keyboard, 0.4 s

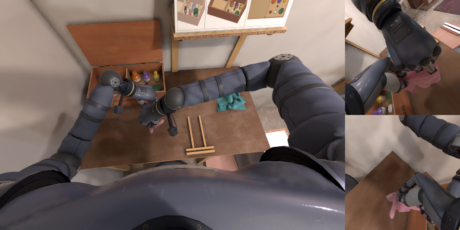R -95 595 221, -1 100 5, -99 -1 -10, 0, tips 13 36 125, 23 47 124, 6 49 126, -10 43 56, -22 42 51. L -106 590 313, -1 100 5, -99 0 -11, 1, tips 15 -34 125, 24 -48 125, 7 -51 125, -10 -43 56, -22 -42 51. Base. Head -6 66. Camera 783, 0 91 41, 100 0 0

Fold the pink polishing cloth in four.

R> a7 f5 s12 k1 L> a6 f6 s12 x1
